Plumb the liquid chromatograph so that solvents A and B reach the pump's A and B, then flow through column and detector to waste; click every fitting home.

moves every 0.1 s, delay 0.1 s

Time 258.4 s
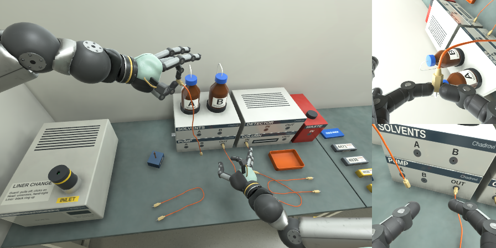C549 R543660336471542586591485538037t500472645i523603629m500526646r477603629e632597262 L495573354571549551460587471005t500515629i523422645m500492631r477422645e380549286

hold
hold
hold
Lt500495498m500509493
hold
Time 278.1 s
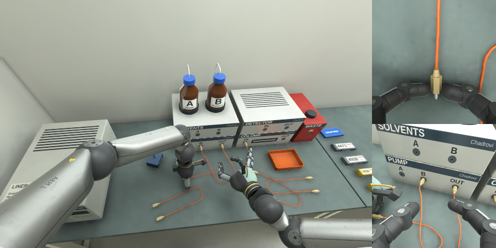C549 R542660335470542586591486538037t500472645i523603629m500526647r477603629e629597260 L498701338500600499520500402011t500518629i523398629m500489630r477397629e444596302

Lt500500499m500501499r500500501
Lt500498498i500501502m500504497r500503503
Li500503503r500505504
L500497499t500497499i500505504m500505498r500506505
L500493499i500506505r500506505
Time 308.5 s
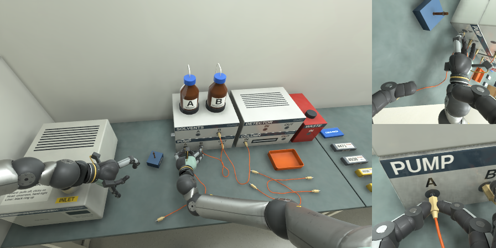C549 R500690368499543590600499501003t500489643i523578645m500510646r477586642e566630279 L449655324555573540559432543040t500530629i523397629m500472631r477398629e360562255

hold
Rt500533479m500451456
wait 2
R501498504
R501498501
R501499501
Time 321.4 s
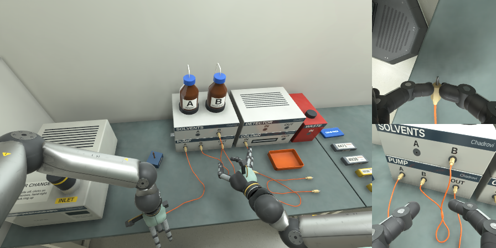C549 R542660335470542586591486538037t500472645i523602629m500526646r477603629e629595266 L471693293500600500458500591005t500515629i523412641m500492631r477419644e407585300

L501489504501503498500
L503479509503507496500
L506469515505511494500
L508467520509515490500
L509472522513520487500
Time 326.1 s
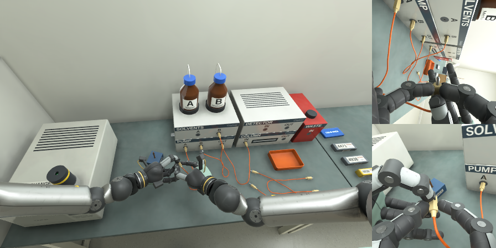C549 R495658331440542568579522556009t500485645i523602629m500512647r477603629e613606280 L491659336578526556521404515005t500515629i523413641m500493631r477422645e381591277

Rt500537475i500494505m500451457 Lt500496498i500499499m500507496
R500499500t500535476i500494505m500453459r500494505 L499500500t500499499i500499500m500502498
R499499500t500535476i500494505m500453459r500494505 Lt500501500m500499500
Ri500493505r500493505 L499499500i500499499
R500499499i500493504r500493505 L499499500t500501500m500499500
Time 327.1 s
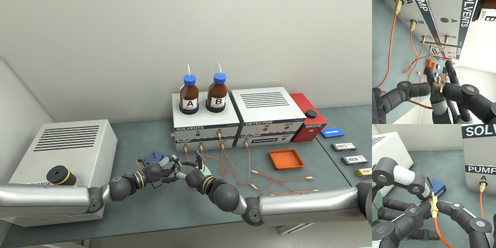C549 R495658332440542568580522556004t500488643i523583643m500510645r477586641e612606281 L489659336579526556521404515016t500520630i523412641m500487631r477419644e380590276

R509501509500507496500 L475493486498500503500t500511501i500494495m500487500r500487491
R517501517500513494500t500534477i500497501r500496502 L467492486495500507500t500507501i500496497r500489493
R524502527501519492500e485511504 L459493487492500512500t500503500i500496496m500495500r500491494e471467475
R527502532503522491500e477516506 L455495488489500516500t500499499i500495496r500493495
R528503533504523491500r500497501e470520506 L452496490487500518500
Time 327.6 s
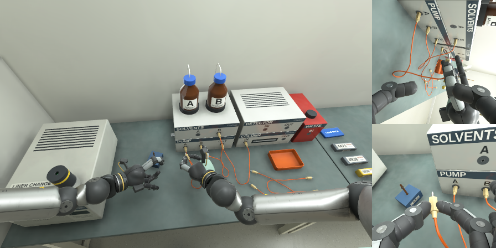C549 R504659342461547580592513537004t500488643i523578645m500510645r477581644e609609281 L472656329573542553534409524041t500531630i523405636m500472631r477400632e369580267

R527505532505521492500e468519505 L453496491487501518500i500495496
R523507530506518494500e469516506 L457496492488501518500
R515509528505513496500r500498501 L467497494490500514500
R507510525503507498500 L479498496493500509500i500496496
R502508517 L491499498496500505500i500496496
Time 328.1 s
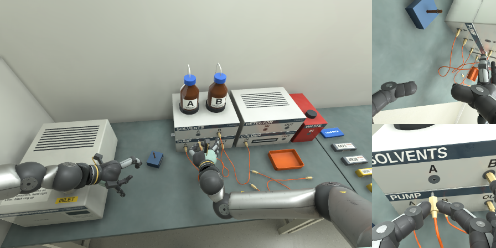C549 R516663359493543590600500508004t500488643i523578645m500510645r477578645e595617284 L451655324557571541557429541040t500529629i523401633m500472631r477399630e360562256

R501505510 L498499499
R501502504
hold
hold
hold
hold
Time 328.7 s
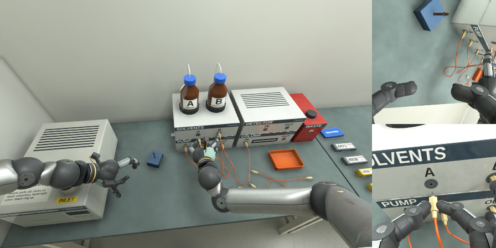C549 R516666363494542591600500507004t500488643i523578645m500510645r477577645e593618284 L449655324555573540559432543040t500529629i523402633m500472631r477399630e360561255

hold
R500499503501500500500
R499499506502501500500
R498499507502501500500
R499499507502501500500
R499499506
R500499506e499497505
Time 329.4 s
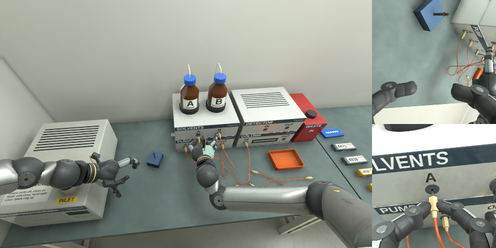C549 R515666367495540592600500505004t500488643i523578645m500510645r477577645e591619285 L449655324555573540559432543040t500529629i523402633m500472631r477399630e360561255

R500499506
R499498506
R499497508
R499497509
R499497508
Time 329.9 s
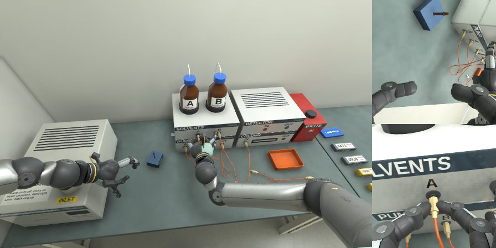C549 R515666370496540592600500505004t500489643i523578645m500510645r477577645e590618287 L449655324555573540559432543040t500529629i523402633m500472631r477399630e360561256

hold
hold
R500498503
R501498500
hold
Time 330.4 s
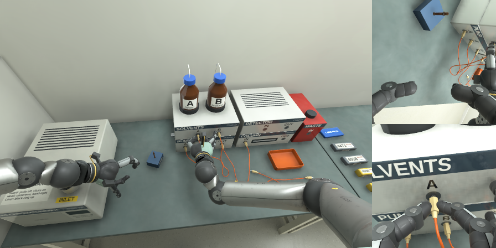C549 R515666370496540592600500505004t500489643i523578645m500510645r477577645e590618287 L449655324555573540559432543040t500529629i523402633m500472631r477399630e360561256

hold
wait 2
R500498500t500518491m500471483
Rt500501500m500499500
Rt500499500m500500501
Rm500499500
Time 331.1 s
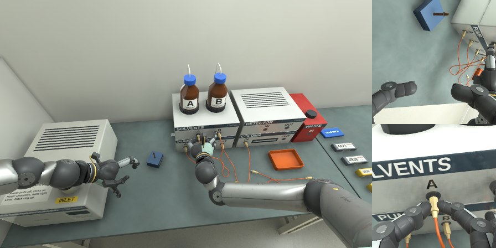C549 R515666369496540592600500505005t500488643i523578645m500511646r477577645e590618286 L449655324555573540559432543040t500529629i523402633m500472631r477399630e360561256

Rt500499499m500499499
R501499498m500499499
R503500490t500498500m500500499
R504500483t500498500m500500499e504500497
R503500486t500498500
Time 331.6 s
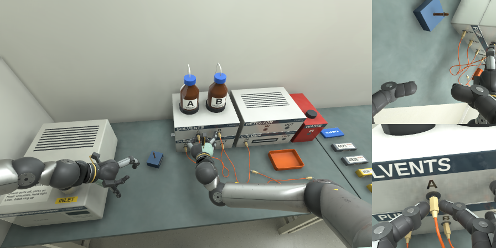C549 R515666368495539592600500505010t500486643i523578645m500513646r477577645e591618286 L449655324555573540559432543040t500529629i523402633m500472631r477399630e360561255

Ri500507497m500502500r500507496
Rt500498501i500514492m500503501r500514492
Ri500514492m500503501r500519488
Rt500498502i500519487m500500501r500520487
Rt500502501m500496500
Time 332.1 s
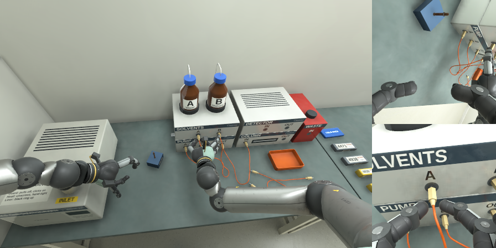C549 R516666365495539592600500505014t500483644i523588639m500515646r477589639e591618285 L449655324555573540559432543040t500529629i523402633m500472631r477399630e360561255

R501498499t500503501
Rt500505500m500495500
Rt500505500m500496500
Rt500505500i500501499m500496500
Rt500505500m500495500
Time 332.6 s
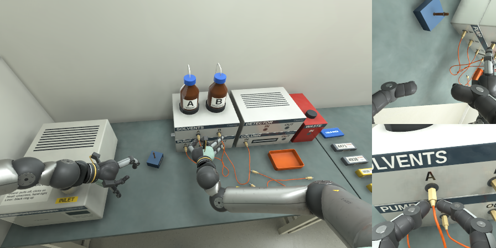C549 R516666365495539592600500505006t500486645i523602630m500510646r477602630e591618285 L449655324555573540559432543040t500529629i523402633m500472631r477399630e360561255

Rt500500499
Rt500505498m500493497
Rt500514494i500498501m500480490r500497502
Rt500522489i500495504m500470481r500494505 L501499499
Rt500523488i500493506m500467479r500494505
Ri500494505r500494505
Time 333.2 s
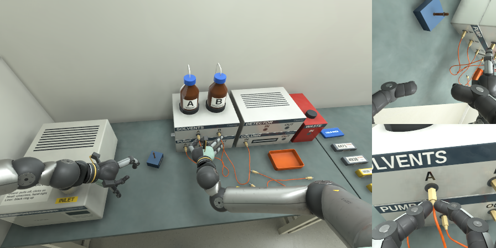C549 R516666365495539592600500505000t500490645i523598634m500507646r477599632e591618285 L449655324555573540559432543040t500529629i523402633m500472631r477399630e360561255

R500499501i500496503m500468479r500494505
R500499504i500496502r500493505
R500498507i500497502r500493504
R500497509i500498501r500496503
R500496511i500495503r500495503
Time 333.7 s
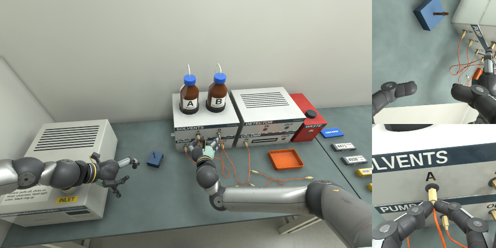C549 R515666366495540592600500505000t500490644i523589640m500507646r477589639e591618286 L449655324555573540559432543040t500529629i523402633m500472631r477399630e360561256

R500496514i500496503r500495503
R501496516i500496502r500498501
R501497514r500498501
R500495517i500501499r500498501
R500495519i500498501
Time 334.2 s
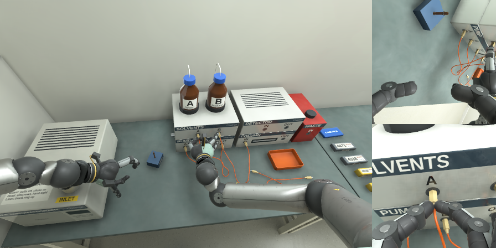C549 R515665369495540591600499505000t500491644i523584643m500508645r477585642e591618287 L449655325555573540559432543040t500529629i523402633m500472631r477399630e360561257

R500494520502500501500t500518491i500497502m500471484
R500495519t500514494i500498501m500476489
R501496514t500510497i500501499m500481493r500501499e500496505
R502498506t500506498i500504497m500487496r500503498e500497503
R502499502t500504499i500507496m500491497r500506496e500499501
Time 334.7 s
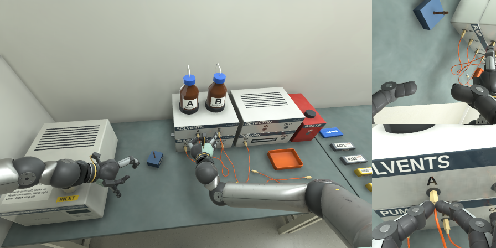C549 R515665369495540591600500506000t500491643i523583643m500509645r477583643e591618288 L449655325555573540559432543040t500529629i523402633m500472631r477399630e360561258

R502501498i500508495r500508495
R502501497i500507496m500490497r500508495
hold
R501500499t500507497m500488495
Ri500501499m500487494r500500499
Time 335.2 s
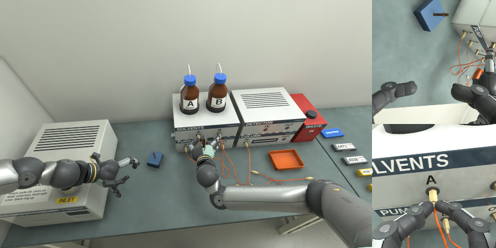C549 R515665367495539592600500505000t500490644i523593637m500508646r477592637e591618286 L449655324555573540559432543040t500529629i523402633m500472631r477399630e360561256

Rt500509497m500486494r500499501
Rt500509496m500485493r500498501
Rt500510495i500498501m500483492
Rt500511495i500497502r500498501
R501500498t500506497i500499501m500487494r500501499
R501500497t500495499i500505496m500502498r500507496
Rt500484500i500510492m500515500r500511492
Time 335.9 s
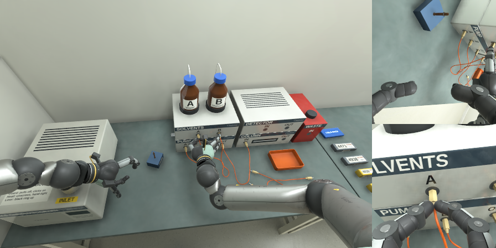C549 R515665367495539592600500505000t500490644i523592638m500508646r477591638e591618286 L449655324555573540559432543040t500529629i523402633m500472631r477399630e360561255

Rt500483501i500510492m500518501
R501496496t500485501m500517501r500506495
R502493492m500509500
R503488485t500496500m500503500
R503483478r500502498
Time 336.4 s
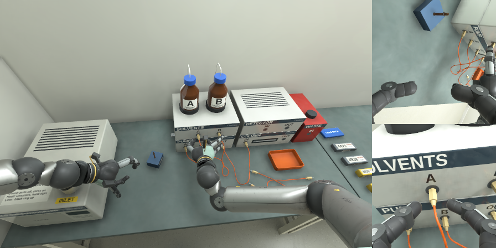C549 R516664364495539592600500506035t500473645i523602630m500526646r477602630e593618285 L449655324555573540559432543040t500529629i523402633m500472631r477399630e360561255

R507483473500499499500e510506485
R514485471500496498500e520506474
R526491469500492496500e539493473
R537499468500487494500
R544505467500484493500
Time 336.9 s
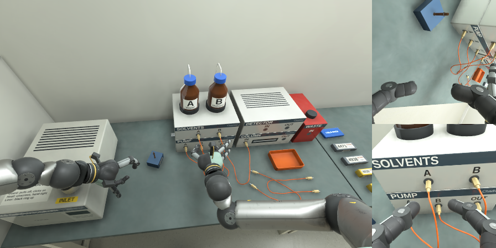C549 R522657351490540591599497512036t500472645i523602630m500526646r477603629e602618276 L449655324555573540559432543040t500529629i523402633m500472631r477399630e360561255

R545508468500484494500
R536507473500486495500
R525504481501490496500
R512502490501494498500
R504501496
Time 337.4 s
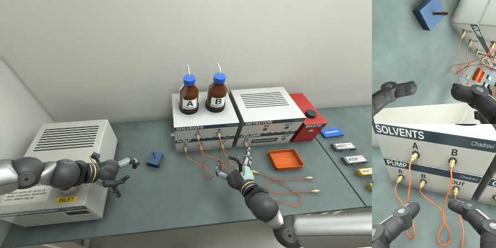C549 R541660336472542586592486537036t500472645i523602629m500526646r477603629e628597265 L449655324555573540559432543040t500529629i523402633m500472631r477399630e359561256

hold
hold
hold
B500496500
B500488500
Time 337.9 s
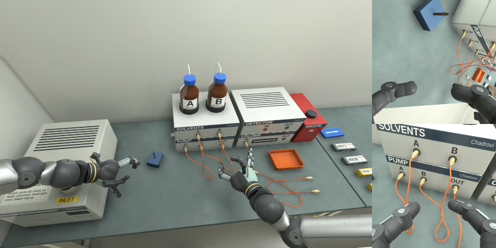C549 R542660335470542586591486539036t500472645i523602629m500526646r477603629e630596264 L449655324555573540559432543040t500529629i523402633m500472631r477399630e359561256

B500477500
B500467500
B500457500
B500449500
B500443501
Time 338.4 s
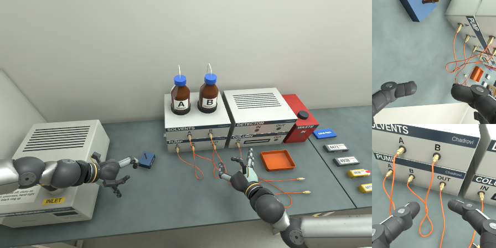C549 R543660335470542586591485539036t500472645i523602629m500526646r477603629e634595264 L450655324555573540559432543040t500529629i523402633m500472631r477399630e364561256

B500439501
B499435500
B499434500
B500435500
B500436500
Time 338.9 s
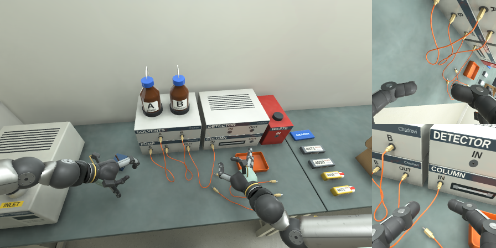C549 R542660335470542586591486539036t500472645i523602629m500526646r477603629e633596265 L449655324555573540559432543040t500529629i523402633m500472631r477399630e363561256

B499441500
B500447501
B500453501
B500461500
B500472500
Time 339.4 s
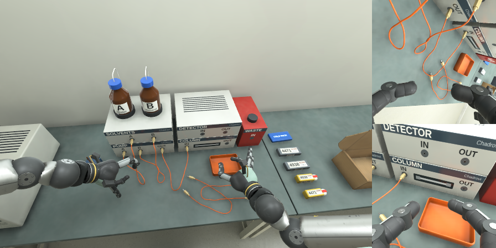C549 R542660335470542586591486539036t500472645i523602629m500526647r477603629e629596264 L448655324555573540559432543040t500529629i523402633m500472631r477399630e359561256

B500481500
hold
hold
hold
hold
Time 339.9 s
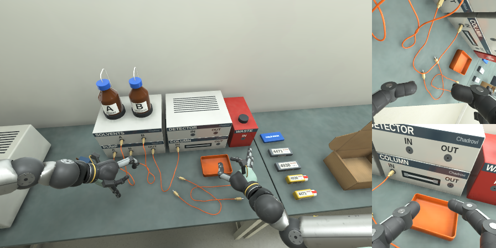C549 R541660335470542586591486539036t500472645i523602629m500526646r477603629e629596264 L448655324555573540559432543040t500529629i523402633m500472631r477399630e358561255

hold
hold
L510503502496498502500
L518510505492495505500
L530518510486490509500
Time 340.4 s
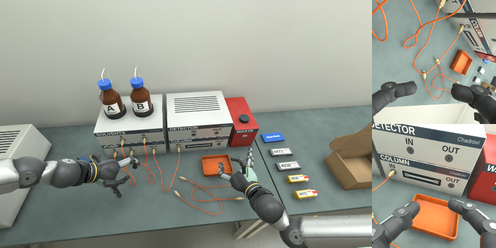C549 R542660336470542586591485539036t500472645i523602629m500526646r477603629e630596265 L451657325553576538560435547040t500529629i523402633m500472631r477399630e362561263

L541524513481486512500e547508574
L549527515480484514500e565521576
L553529516480483516500e578534568
L552528514482482516500e586537555
L549528512484482516500e594529544
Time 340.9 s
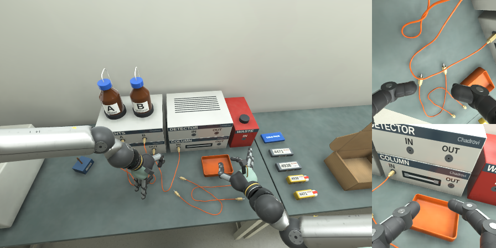C549 R542660335470542586591486539036t500472645i523602629m500526646r477603629e630596264 L472670332528594520555467577040t500529629i523402633m500472631r477399630e388570293

L543529510486484515500
L535531508490488513500
L523527505494492509500
L513519503497495505500
L505511502499497502500
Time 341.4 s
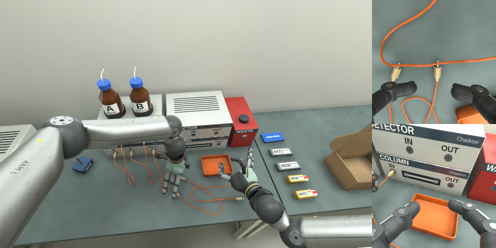C549 R542660335470542586591486539036t500472645i523602629m500526646r477603629e629596264 L492688337501600500536499593040t500529629i523402633m500472631r477399630e434583307

hold
hold
hold
hold
hold
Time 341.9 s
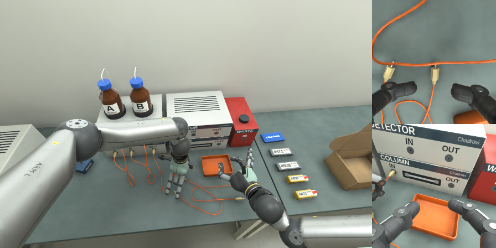C549 R542660335470542586591486539036t500472645i523602629m500526646r477603629e629596264 L493690338500600500534500594040t500529629i523402633m500472631r477399630e437584307

hold
L497499499
hold
hold
L499500499m500501500
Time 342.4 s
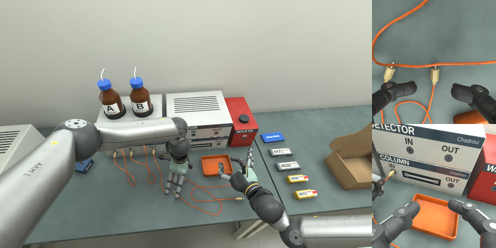C549 R542660335470542586591486539036t500472645i523602629m500526646r477603629e629596264 L493690338500600500534500594040t500529629i523402633m500472631r477399630e436584307

L499508499t500496500m500504500
L498516499t500495500m500505500
L498519499500499500500t500495500m500505500
L499517500m500505500
L499514499t500497500m500505500
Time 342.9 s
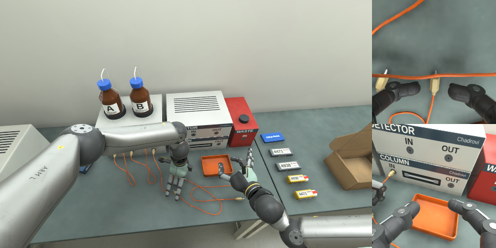C549 R542660335470542586591486539036t500472645i523602629m500526646r477603629e629596264 L492696338500600500533500594031t500525629i523402633m500477631r477399630e438587306

L499511499m500505500
L499506499t500497500m500505500
L499503499t500496500m500505500
Lm500505500
Lt500496500m500505500
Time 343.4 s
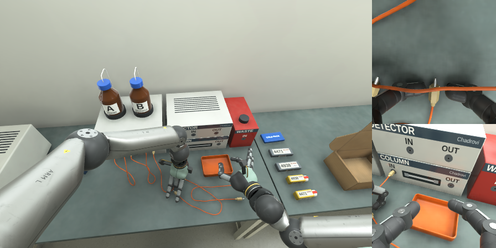C549 R542660335470542586591486539036t500472645i523602629m500526646r477603629e629596264 L492701338500600500533500594020t500522629i523401632m500484631r477399630e440590305

Lt500496500m500505500
Lt500496500m500505500
Lt500496500m500505500
Lt500496500m500505500
Lt500500499m500502499
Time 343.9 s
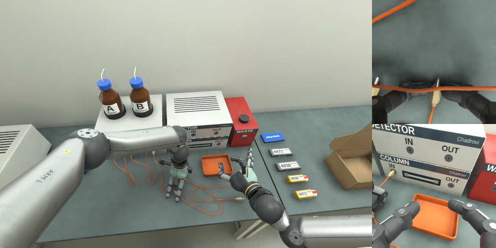C549 R542660335470542586591486539036t500472645i523602629m500526646r477603629e629596264 L492701338500600500533500594009t500517629i523401632m500491631r477399630e440590305

Lt500497498i500498498m500505497r500500499
Lt500496498i500501500m500506497r500502502
Li500502502m500506497r500504503
L499497499i500503502r500504503
L499494499
L499490499i500502502m500505498r500505504
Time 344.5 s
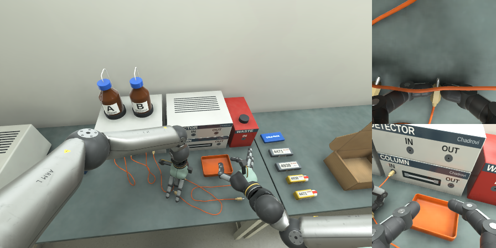C549 R542660335470542586591486539036t500472645i523602629m500526646r477603629e629596264 L492700338500600500534501594006t500516629i523403634m500492630r477402633e440590305

L499486499t500496498i500505504m500506497r500506504
L499484499i500507505m500507496r500507505
L499484499t500495498i500505504m500508496
L500490499i500503502r500507504
Li500503502
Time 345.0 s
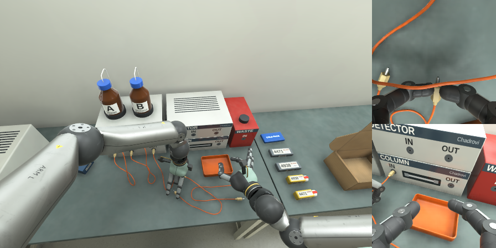C549 R542660335470542586591486539036t500472645i523602629m500526646r477603629e629596264 L492693338500600500533500594005t500515629i523409639m500493631r477411639e437586306

Li500502501m500509495r500505503
L499499499i500502501r500506503
Lt500494498i500502501
L499498499i500504502
L499491499501501499500t500494497i500504502r500503501
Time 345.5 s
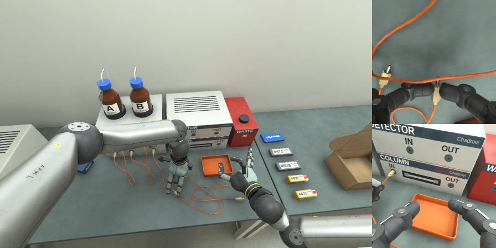C549 R542660335470542586591486539036t500472645i523602629m500526646r477603629e629596264 L492693338500600500533500594005t500515629i523413641m500493631r477419644e437586306

R498499498 L498482499502502497500
R492497496499499502500 L497471499506505493500i500504502m500510494r500502501
R483495493498497504500 L497463498510508488500
R470491488496495507500 L496466496514512482500i500504502
R457488483494494511500 L496471496519514477500
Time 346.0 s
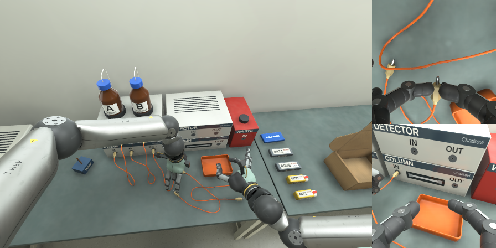C549 R538660334467542585591489541036t500472645i523602629m500526646r477603629e629596264 L492682338510599508540488591005t500515629i523418643m500492631r477422645e422581306

R451487481493492512500 L496477495524514475500
R448486479492491513500e490507512 L497479495527515474500
R450487481492492513500e488508515 L498481495529514475500i500502501
R453491485493493512500e485511514 L498482497530512476500
R460496495495494509500e483512514 L497483498531509477500
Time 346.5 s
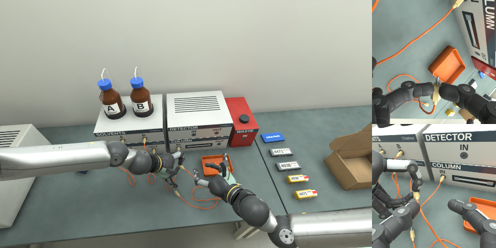C549 R513653324447543573584515552036t500472645i523602629m500526646r477603629e625600269 L493668337555574539544434561005t500515629i523420645m500492631r477422645e387584287

R470502504498496505500e484511514 L497484499530507479500
R481505508499498503500 L497489499524505484500
R489505508 L498492499518503489500
R496503505 L499496498510501494500
R499500501
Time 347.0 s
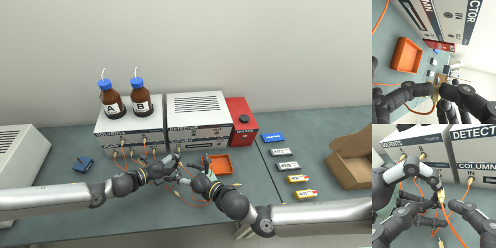C549 R498654326438541567579526556036t500472645i523602629m500526646r477603629e617606275 L491659337578529556523404518005t500515629i523422645m500492631r477422645e379595271

hold
hold
hold
hold
L501500500
L502500500
